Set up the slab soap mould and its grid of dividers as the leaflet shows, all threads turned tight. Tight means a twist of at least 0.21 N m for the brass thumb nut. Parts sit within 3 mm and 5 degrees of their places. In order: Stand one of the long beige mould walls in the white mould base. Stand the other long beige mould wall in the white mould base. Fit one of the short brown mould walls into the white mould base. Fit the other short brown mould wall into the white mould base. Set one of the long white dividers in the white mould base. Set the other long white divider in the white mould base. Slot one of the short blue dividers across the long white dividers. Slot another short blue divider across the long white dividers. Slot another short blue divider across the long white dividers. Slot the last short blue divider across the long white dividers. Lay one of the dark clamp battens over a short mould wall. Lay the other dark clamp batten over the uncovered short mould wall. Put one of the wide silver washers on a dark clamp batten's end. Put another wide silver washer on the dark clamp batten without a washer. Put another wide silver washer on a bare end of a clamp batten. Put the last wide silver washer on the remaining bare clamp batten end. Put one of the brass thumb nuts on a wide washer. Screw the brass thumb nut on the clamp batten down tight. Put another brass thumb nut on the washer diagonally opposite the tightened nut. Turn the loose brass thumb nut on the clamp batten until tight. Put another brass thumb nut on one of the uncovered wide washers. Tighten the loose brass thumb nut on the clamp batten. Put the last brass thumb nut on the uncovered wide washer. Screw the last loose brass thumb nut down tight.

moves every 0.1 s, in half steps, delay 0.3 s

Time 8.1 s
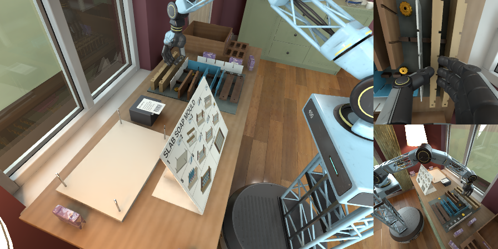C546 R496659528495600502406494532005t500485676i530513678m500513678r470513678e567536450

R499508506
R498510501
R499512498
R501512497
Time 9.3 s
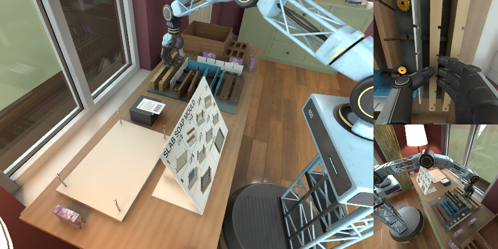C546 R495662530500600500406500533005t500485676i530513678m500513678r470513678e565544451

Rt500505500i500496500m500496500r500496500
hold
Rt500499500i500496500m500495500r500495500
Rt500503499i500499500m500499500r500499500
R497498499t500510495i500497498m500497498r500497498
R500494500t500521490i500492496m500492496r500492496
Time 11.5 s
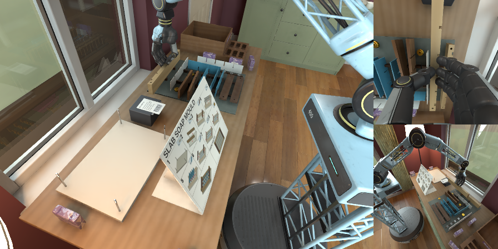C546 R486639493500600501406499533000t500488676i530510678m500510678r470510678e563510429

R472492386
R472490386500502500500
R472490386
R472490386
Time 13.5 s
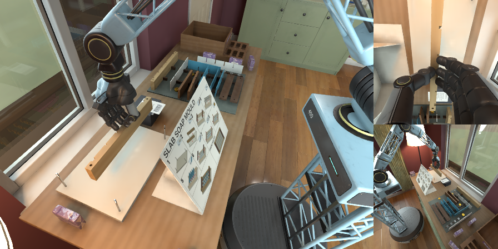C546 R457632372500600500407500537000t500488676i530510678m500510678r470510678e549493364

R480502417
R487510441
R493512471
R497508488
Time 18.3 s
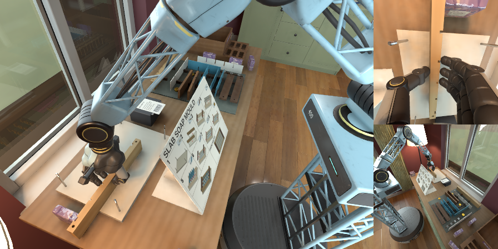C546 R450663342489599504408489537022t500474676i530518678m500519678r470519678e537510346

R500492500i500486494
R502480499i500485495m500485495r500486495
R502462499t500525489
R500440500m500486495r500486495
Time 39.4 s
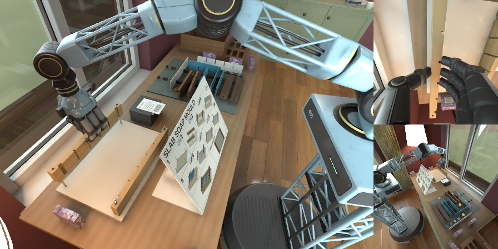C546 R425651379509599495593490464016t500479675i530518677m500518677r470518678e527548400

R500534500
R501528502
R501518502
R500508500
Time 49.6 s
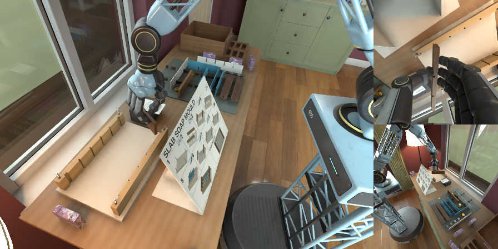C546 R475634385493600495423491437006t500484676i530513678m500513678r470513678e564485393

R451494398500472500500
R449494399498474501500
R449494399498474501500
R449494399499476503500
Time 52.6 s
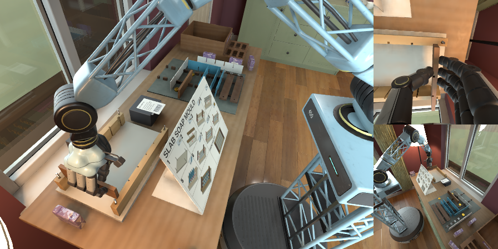C546 R447650330496600492463491408006t500484676i530513678m500513678r470513678e536512372

R501512502
R500512500
R500512500
R502510499
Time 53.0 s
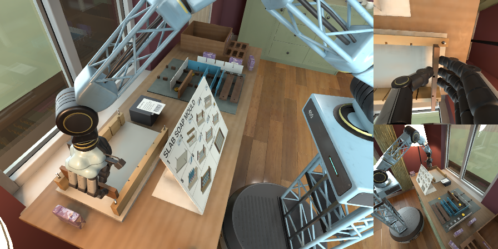C546 R447653330496600492463491408006t500484676i530513678m500513678r470513678e535514372

R502510499
R500510500
R500510500
R500512500
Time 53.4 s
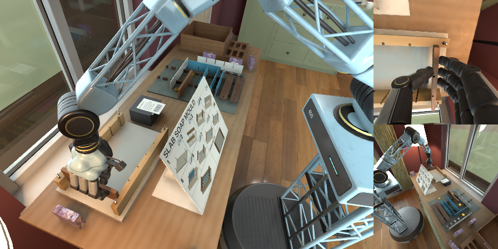C546 R447655330496600492463491408006t500484676i530513678m500513678r470513678e534515371

R500512500
R500512500
R500510500
R503510501
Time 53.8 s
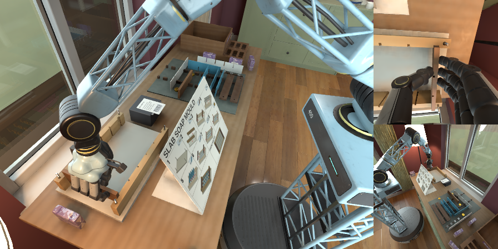C546 R447658330496600492463491408006t500484676i530513678m500513678r470513678e533517371

R501510502
R500512500
R500512500
R500512500
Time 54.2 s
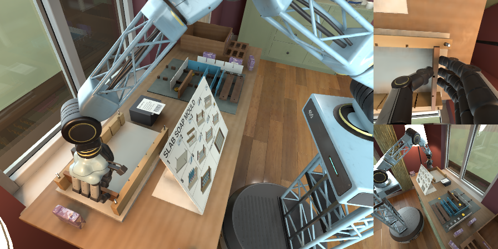C546 R447660330496600492463491408006t500484676i530513678m500513678r470513678e532518371

R501510502
R501508502
R500500500
hold
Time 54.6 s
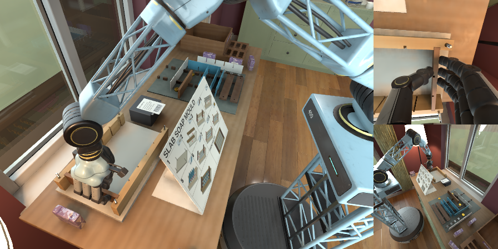C546 R447663330496600492463491408006t500484676i530513678m500513678r470513678e531520371

hold
R501500502
hold
hold
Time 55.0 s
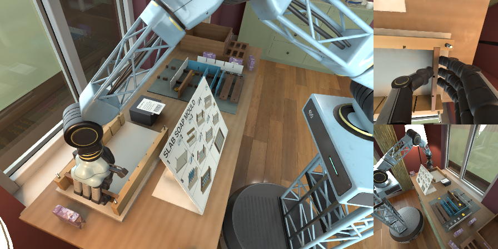C546 R447663330496600492463491408006t500484676i530513678m500513678r470513678e531520371

R500500500499500498500t500520491i500490496m500489496r500488495
R500502500t500506498i500497499m500497499r500497499
Rt500499500i500501500m500501500r500501500
R500500500
R500500500t500499500r500501500
R500496500i500501500m500501500
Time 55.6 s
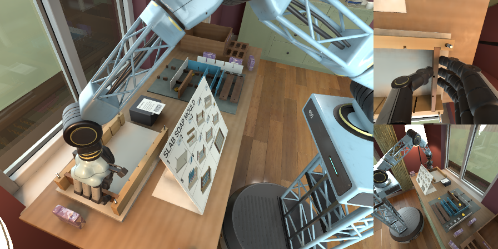C546 R447663330496600492463491408008t500483676i530514678m500514678r470514678e531520371

R500486500t500497500i500503500m500503500r500503500
R501474502500502500500t500495499i500505499m500506499r500505499
R507460514500504500500m500504499
R514454532500506500500t500498500i500502500m500502500
R528464563500512500500r500501500
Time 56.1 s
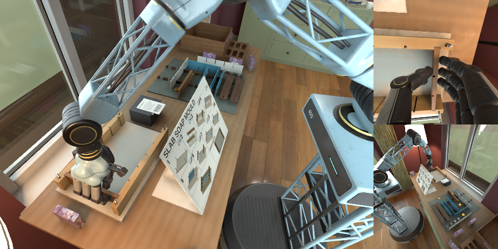C546 R447661330496600492463491408013t500480676i530517678m500517678r470516679e532518371

R537480591500518500500t500501500
R544492605500522500500
R547498608499524498500
R546498607501526497500
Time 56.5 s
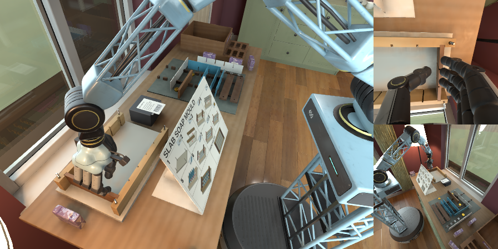C546 R451653339495600492457491410019t500477676i530520678m500520678r470520678e538509378

R544500608501528497500
R547498608502530499500
R547498608500530500500
R546498607500530500500
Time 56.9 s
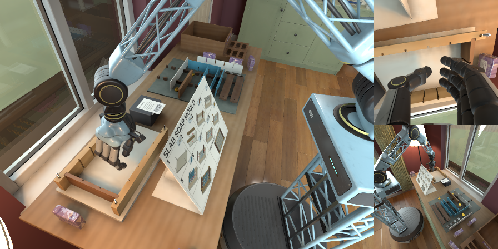C546 R460653361495600493441491419018t500478676i530519678m500520678r470520678e546503387

R546500607499532498500
R546500607501534497500
R547498608502534499500
R546498607500534500500
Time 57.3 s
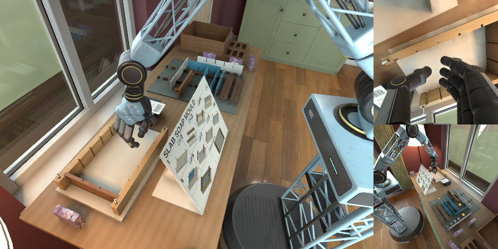C546 R469653384493600494425491435018t500478676i530519678m500520678r470520678e553498396

R546498607500534500500
R547500608500534500500
R546498607502534499500
R546498607502534499500
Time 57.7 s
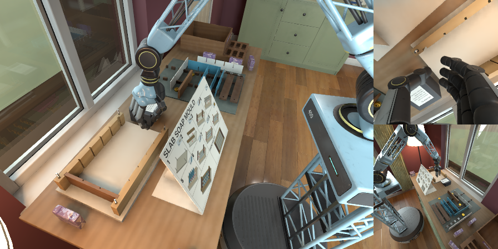C546 R479652407492600496411491455018t500478676i530519678m500520678r470520678e560495404

R546498607500534500500
R547498608500532500500
R547498608500532500500
R546498607502532499500
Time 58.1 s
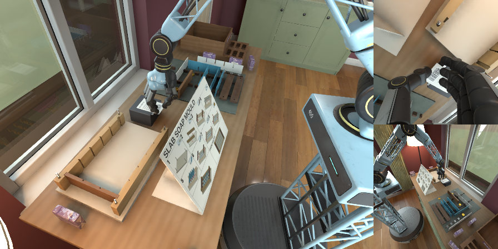C546 R488652429492600498403492479018t500478676i530519678m500520678r470520678e566493412

R544500605501532497500
R546498607500530500500
R546498607500528500500e530512548
R548498607500526500500
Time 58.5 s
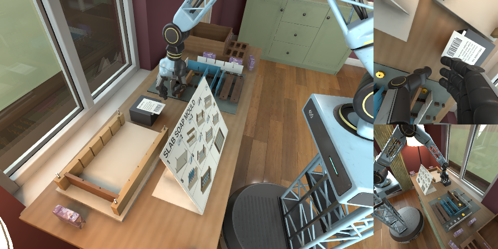C546 R497652452492600500400492502018t500478676i530519678m500520678r470520678e571494420

R546500607500524500500
R544504605500522500500
R542508597502520499500
R531518571502514499500
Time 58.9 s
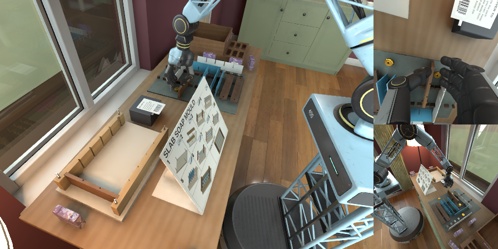C546 R507651474492600501403492522018t500478676i530519678m500520678r470520678e577497430

R518524541503508501500
R508522516501504502500
R503514505
R500506500
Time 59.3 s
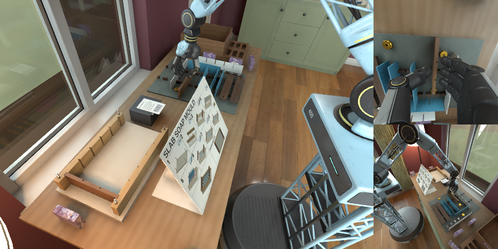C546 R514654492493600502406493534018t500478676i530519678m500520678r470520678e579502437

R499502498
hold
hold
R497506499
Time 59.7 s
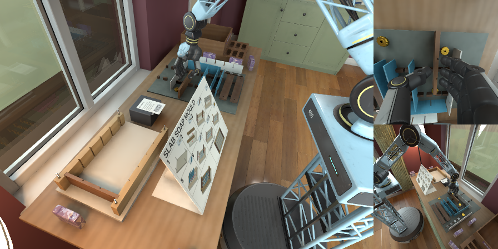C546 R515657493492600502407492535018t500478676i530519678m500520678r470520678e579503438

R496512501
R496514501
R496514501
R497520499
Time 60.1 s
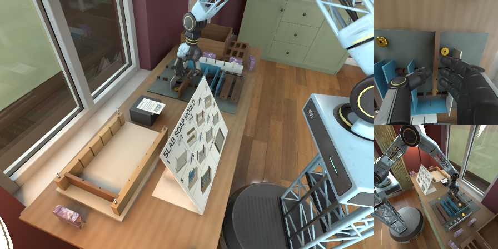C546 R514658493492600502407492535018t500478676i530519678m500520678r470520678e578504438

R500526500
R500524500
R500518500
R500512500
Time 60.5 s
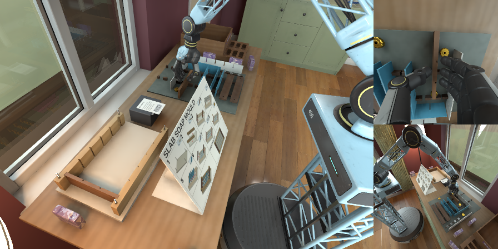C546 R514662493492600502407492535018t500478676i530519678m500520678r470520678e577507439

R500508500
hold
hold
hold
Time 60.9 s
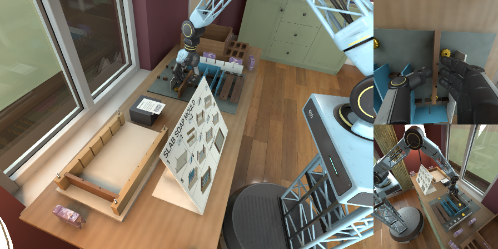C546 R514665494492600502407492535018t500478676i530519678m500520678r470520678e576509440

Rt500503500i500497500m500496500r500497500
Rt500505500i500495500m500495500r500496500
Ri500495500m500495500r500496500
Rt500505500i500495500m500495500r500496500
Rt500502500i500495500m500495500r500496500
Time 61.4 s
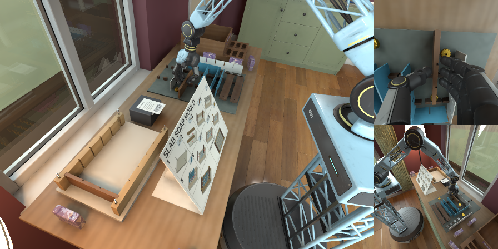C546 R514665494492600502407492535013t500480676i530517678m500517678r470518678e576509440

Rt500499500i500499500m500500499r500495500
Rt500506497i500497498m500497498r500498499
Rt500517492i500493496m500492496r500494497
Rt500527487i500488495m500487495r500489495
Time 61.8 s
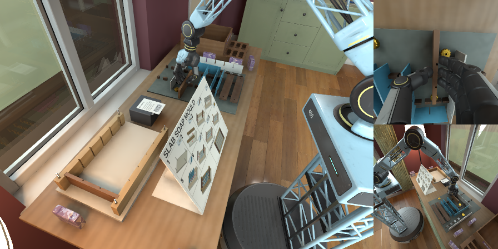C546 R514665494492600502407492535009t500481676i530513679m500514679r470514678e576509440

Rt500528486i500486494m500485494r500487494
R502492499
R502480499t500526487
R500462500
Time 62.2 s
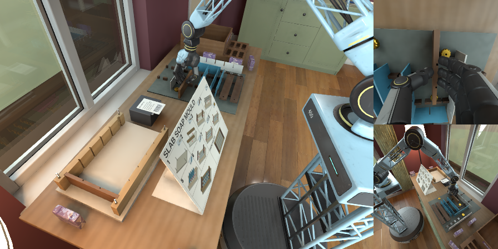C546 R514665494492600502407492535006t500484675i530513677m500513678r470514678e576509440

R500446500
R497426495502496499500
R494410487502492499500
R483416463500484500500
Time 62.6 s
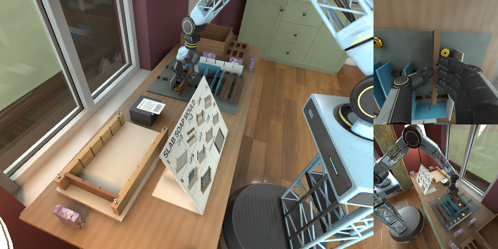C546 R514659493492600502407492535006t500484675i530513677m500513678r470514677e578505438

R468442435500474500500
R456470416499466498500
R452484412499462498500
R456490417499462498500
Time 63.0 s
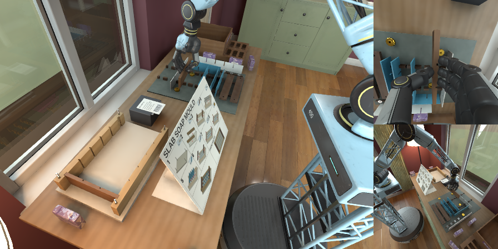C546 R511644488492600503404491527006t500484675i530513677m500513678r470514677e581496432

R460492423500462500500
R461494425500462500500
R464494428500462500500
R465494430497462499500
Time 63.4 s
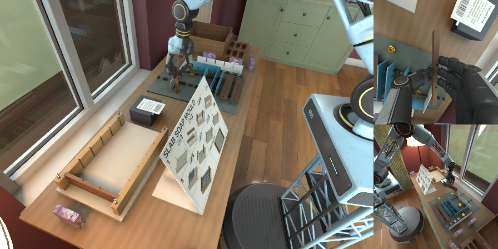C546 R502640471492600500400492500006t500484675i530513677m500513678r470514677e580492426

R463494431497462499500
R463494431500464500500
R463494431500464500500
R466494431500462500500
